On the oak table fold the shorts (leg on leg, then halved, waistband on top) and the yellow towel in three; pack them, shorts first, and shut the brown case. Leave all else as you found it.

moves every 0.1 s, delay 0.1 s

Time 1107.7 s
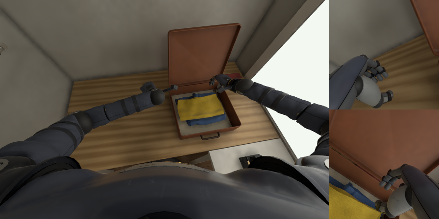C564 R580660364490598517478481596031t515524624i524570625m507570625r490540566l478539560e627585269 L482660353494598519544519412031t514476624i521430625m504430625r488430621l472428610e423613287 E500563

R524500486500504500500 B500500521
R523500486499504500500 L502500500500501500500 B500500521
R521500487499504500500 L502500500 B500500520
R518500488500504500500 L502500500 B500500518
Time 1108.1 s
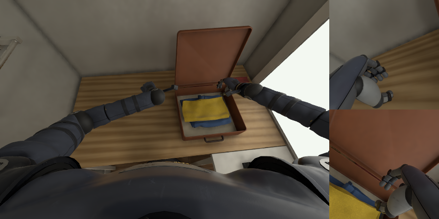C564 R590660359491598517484482597031t515524624i524570625m507570625r490540566l478539560e631582263 L483660354494598519543519412031t514476624i521430625m504430625r488430621l472428610e423613287 E500563

R518500488500504500500 L502500501 B500500516
R518500488500504500500 L503500500 B500500515
R516500489500503500500 L504500500500501500500 B500500514
R514500489500503500500 L503500500 B500500512
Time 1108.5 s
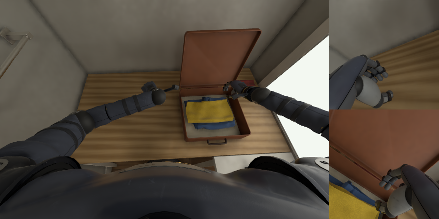C564 R597660354492598518489481598031t515524624i524570625m507570625r490540566l478539560e634580257 L484660354494598519543519412031t514476624i521430625m504430625r488430621l472428610e424613287 E500563

R512500490500503500500 L503500501500501500500 B500500510
R511500491500503500500 L504500500 B500500508
R509500493500502500500 L505500500500501500500 B500500506
R508500494500501500500 L504500500 B500500504
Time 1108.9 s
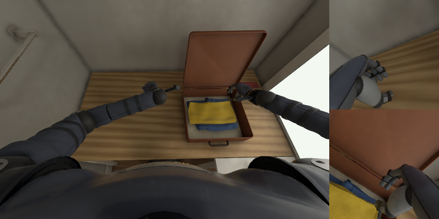C564 R602660350493598518493481598031t515524624i524570625m507570625r490540566l478539560e635578253 L486660354495598519542519411031t514476624i521430625m504430625r488430621l472428610e425613288 E500563

R506500495500501500500 L504500501500501500500e501498504
R505500496500501500500 L504500501
R504500497500501500500 L503500500500501500500
L502499500
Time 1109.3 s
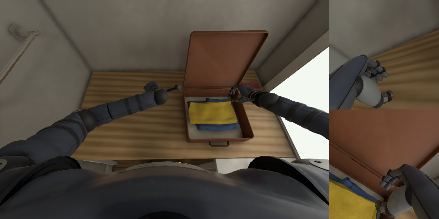C564 R604659349493598518495481598031t515524624i524570625m507570625r490540566l478539560e636577252 L487660354495598519541519411031t514476624i521430625m504430625r488430621l472428610e426612289 E500563

R501500498 L501499500
hold
L500500500
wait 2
R499496500
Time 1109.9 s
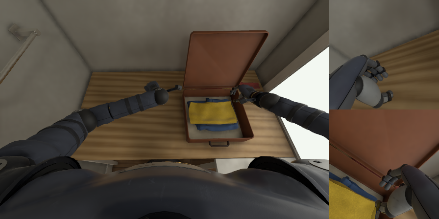C564 R605659348493598518495481598031t515524624i524570625m507570625r490540566l478539560e636576252 L488660354495598519540519411031t514476624i521430625m504430625r488430621l472428610e426612289 E500563

R498490501
R497481502499500499500
R495473503498500499500i500499500
R493466505498500499500
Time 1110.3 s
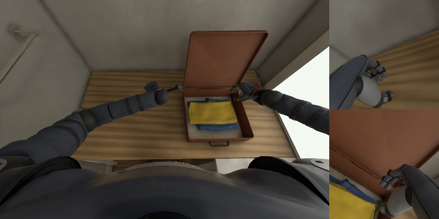C564 R603652349494598517495483598031t515524624i524570625m507570625r490540566l478539560e637572252 L487660354495598519540519411031t514476624i521430625m504430625r488430621l472428610e426612289 E500563

R491463506497500499500t500501500i500501500
R491461507497500499500i500500501
R491461508497500500500i500499500
R491462509497500500500i500499500
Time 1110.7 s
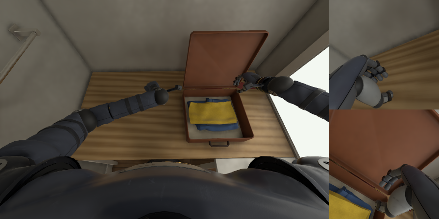C564 R600636352495599513495486599030t515525624i524570626m507570625r490540566l478539560e638567253 L488660354495598519540519411031t514476624i521430625m504430625r488430621l472428610e426612289 E500563

R491463510498499499500m500499500
R490463511498499499500
R489463512497500499500
R489464513495501499500
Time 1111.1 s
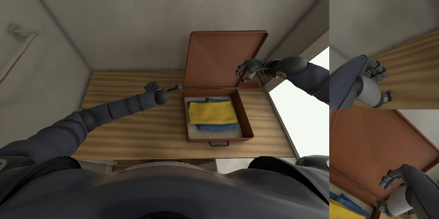C564 R596620356496599510494490599029t515525624i524569625m507569625r490540566l478539560e637566257 L488660354495598519540519411031t514476624i521430625m504430625r488430621l472428610e426612289 E500563

R489464514494501499500t500501500i500499500
R488465515494501499500
R488465516495501499500e489499530
R488466517495501499500
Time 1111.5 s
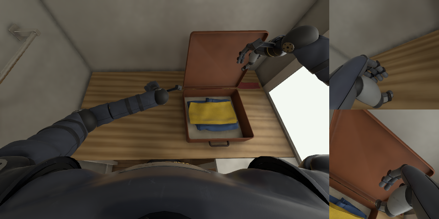C564 R591605362498600501495499600028t515526624i524568625m507569625r490540566l478539560e634567268 L488660354495598519540519411031t514476624i521430625m504430625r488430621l472428610e426612289 E500563

R488466519495500499500
R487467520494500499500
R487467521494501499500
R487471520495501499500
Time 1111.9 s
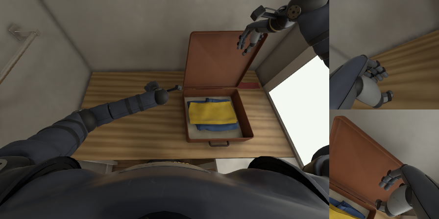C564 R586591370499600493496507600028t515526624i524568625m507569625r490540566l478539560e626566283 L488660354495598519540519411031t514476624i521430625m504430625r488430621l472428610e426612289 E500563

R489475517496501499500
R492483511497501499500
R495489507
R498495503
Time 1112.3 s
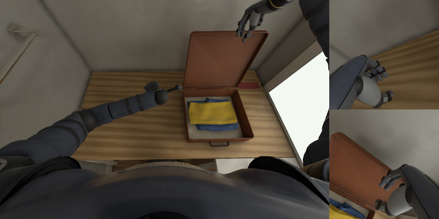C564 R582583375500599488497512599028t515526624i524568625m507569625r490540566l478539560e620562292 L488660354495598519540519411031t514476624i521430625m504430625r488430621l472428610e426612289 E500563

hold
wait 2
R500500500
R501500499 B500500501
R502500499 L499500500 B500500502
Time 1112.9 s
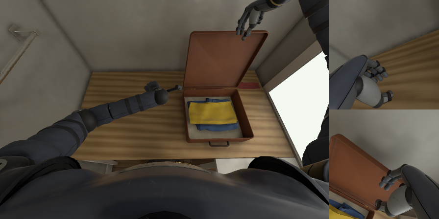C564 R582583376500599488497512599028t515526624i524568625m507569625r490540566l478539560e619562292 L488660354495598519540519411031t514476624i521430625m504430625r488430621l472428610e426612289 E500563

R502500499 L497500500 B500500504
R503500499 L496500499500499500500 B500500506
R503500498500501500500 L496500499 B500500508
R505499497 L496500500500499500500 B500500509
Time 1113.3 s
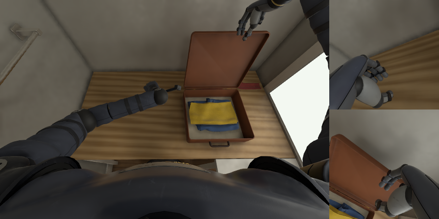C564 R583583375500599489497511599028t515526624i524568625m507569625r490540566l478539560e620562291 L486660354495598519541519411031t514476624i521430625m504430625r488430621l472428610e425612288 E500563

R507499496500501499500 L496500500 B500500511
R509500494500502500500 L496500499500499500500 B500500512
R511500493499502500500 L497500499 B500500514
R513500493499502500500 L497499499 B500500515
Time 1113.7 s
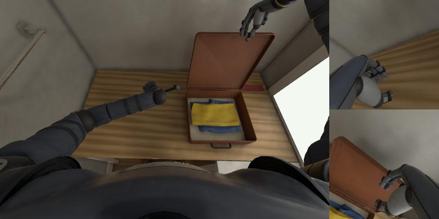C564 R586583373500599489500511599028t515526624i524568625m507569625r490540566l478539560e622562289 L485660354495598519542519411031t514476624i521430625m504430625r488430621l472428610e424612288 E500563

R514500492500503500500 L497500499500499500500 B500500516
R515500491500503500500 L497500500 B500500517
R517500489500503500500 L497500500 B500500518
R518500488500504500500 L497500499 B500500520
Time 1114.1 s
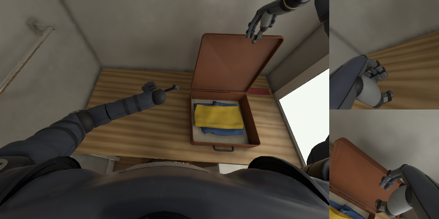C564 R593583370499599488504512599028t515526624i524568625m507569625r490540566l478539560e625562285 L484660354494598519543519412031t514476624i521430625m504430625r488430621l472428610e423612287 E500563

R519500488500504500500e511495484 L497500499 B500500521
R519500487500504500500 L497500499500499500500 B500500522
R520499486500504500500 B500500522
R521499485500504500500 L499500499 B500500523
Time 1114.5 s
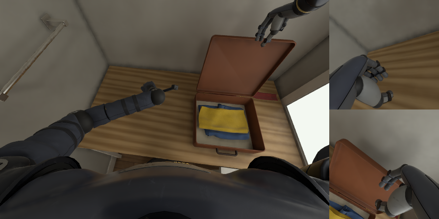C564 R601583364499599488510512599028t515526624i524568625m507569625r490540566l478539560e630561277 L483660353494598519544519412031t514476624i521430625m504430625r488430621l472428610e422613287 E500563

R523500484500504500500 L499500500 B500500524
R523500482500504500500 L498500500 B500500524
R523500482500505500500 B500500524
R523500481500505500500 B500500525
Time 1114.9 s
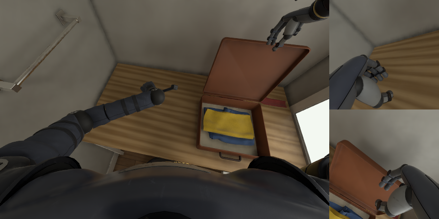C564 R611583357498599489516511598028t515526624i524568625m507569625r490540566l478539560e635559268 L482660353494598519544519412031t514476624i521430625m504430625r488430621l472428610e422612286 E500563

R522499481500505500500 L499500499 B500500525
R522500480499505500500 L499500499500499500500 B500500525
R522500479499505500500 L499500500 B500500525
R522500479500505500500 B500500525
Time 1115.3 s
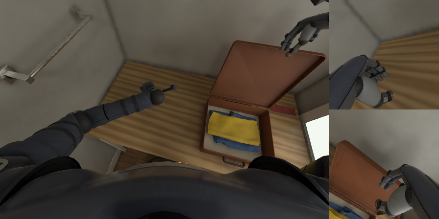C564 R620583349497599488523512597028t515526624i524568625m507569625r490540566l478539560e638557258 L482660353494598519544519412031t514476624i521430625m504430625r488430621l472428610e422613286 E500563

R522500478500505500500 B500500525
R522499478500505500500 B500500525
R521499478500505500500 L500499500 B500500524
R520500477500505500500 L501499500 B500500523
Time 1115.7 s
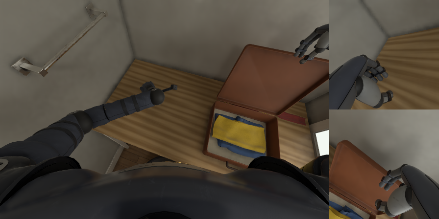C564 R630583340496599489530512595028t515526624i524568625m507569625r490540566l478539560e641552246 L482660353494598519544519413031t514476624i521430625m504430625r488430621l472428610e422613286 E500563

R520500477500505500500 L502500500500501500500 B500500522
R519500478500505500500 L502500500 B500500522
R518500479500504500500 L501500500 B500500521
R516500479499504500500 L501500500 B500500520
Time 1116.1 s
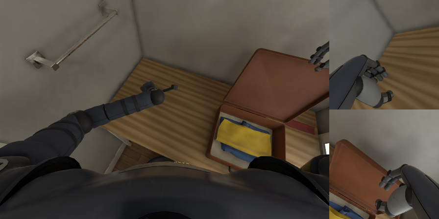C564 R638583331496599489537511592028t515526624i524568625m507569625r490540566l478539560e641547235 L482660354494598519544519412031t514476624i521430625m504430625r488430621l472428610e422613287 E500563

R515499479499504500500 L502500500 B500500519
R514500480500504500500e497493478 L502500500 B500500518
R514500481500504500500e497495480 L502500500500501500500 B500500516
R513499482500504500500 L503500500 B500500515
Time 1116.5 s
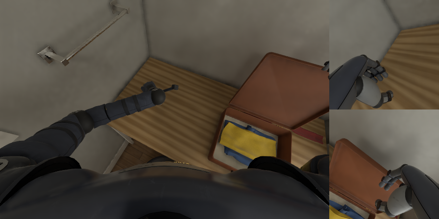C564 R645583322495599489542512590028t515526624i524568625m507569625r490540566l478539560e640543225 L483659354494598519544519412031t514476624i521430625m504430625r488430621l472428610e423613287 E500563

R512499483500503500500 L503500500 B500500514
R510500484500503500500 L502500500 B500500513
R509500485500503500500 L502500500500501500500 B500500511
R508500487500503500500 L503500501 B500500509
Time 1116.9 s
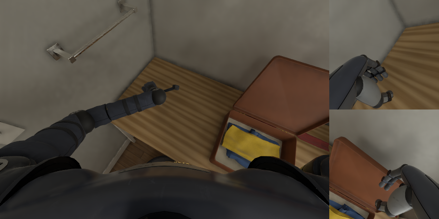C564 R649583315495599490547512588028t515526624i524568625m507569625r490540566l478539560e638541218 L484660354494598519543519412031t514476624i521430625m504430625r488430621l472428610e424613287 E500563

R508500488500502500500 L504500501 B500500507
R507500489500502500500 L504499500500501500500 B500500506
R505500491 L503499500 B500500505
R503500494500501500500 L503500500
